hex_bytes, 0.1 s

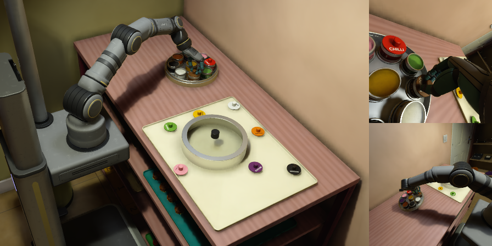R 100 1082 1514, 0 100 -1, 89 0 -45, 12, tips 13 24 104, 18 47 105, 3 51 105. Base. Camera 1141, 3 67 74, 100 -5 0

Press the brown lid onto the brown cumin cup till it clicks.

76E8167AE8017FD80DAFB8007D18008008498008008297FF800800800
